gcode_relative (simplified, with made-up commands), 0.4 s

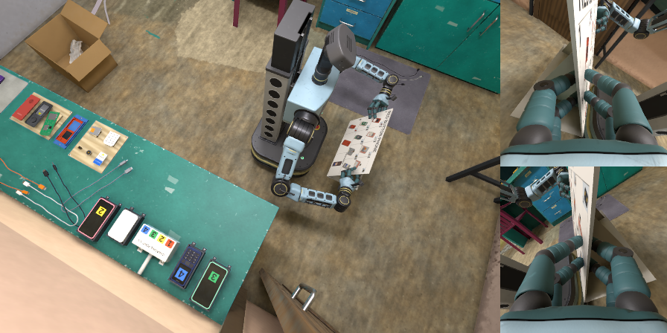R 394 -176 479, 3 95 -30, 87 -18 -47, 0, tips 19 -7 130, 19 7 131, -19 8 131, -19 -6 130. L 402 181 480, -2 -96 -30, -87 -13 47, 0, tips 19 7 130, 19 -7 131, -19 -8 130, -19 6 130. Base. Camera 100 -784 1774, -15 29 -95, 90 43 -1

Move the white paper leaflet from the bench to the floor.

T1 G91 G1 X0.1 Y0.7 Z-35.3
T2 G91 G1 X0.6 Y-0.1 Z-35.3
